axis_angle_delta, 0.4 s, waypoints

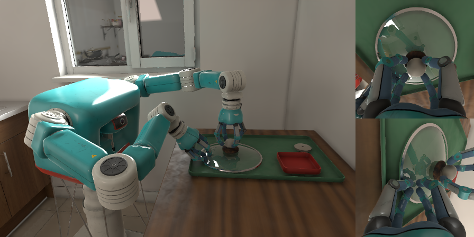R 492 -34 27, 60 33 -73, 77 -49 41, 12, tips 0 -13 123, 13 0 123, 0 13 123, -13 0 123. L 568 13 62, -1 1 -100, 84 54 0, 43, tips 0 28 122, 28 0 122, 0 -28 123, -28 0 122. Base. Camera 640 -792 433, -29 90 -33, 95 30 -4

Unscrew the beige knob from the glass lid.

right position: 0.0 0.0 -0.8; rotation: -0.55 0.84 -0.05 0.7; gripper: 2.2; thumb: 0.0 -0.9 0.4; index: 0.0 0.0 0.0; middle: 0.0 0.0 0.0; ring: -1.3 0.0 0.4
left position: 0.1 0.0 -0.1; rotation: -0.01 0.00 -1.00 55.1; gripper: 4.1; thumb: 0.0 -0.2 -0.1; index: 0.0 0.0 0.0; middle: 0.0 0.0 0.0; ring: 0.0 0.0 0.1
base: 0.0 0.0 0.0
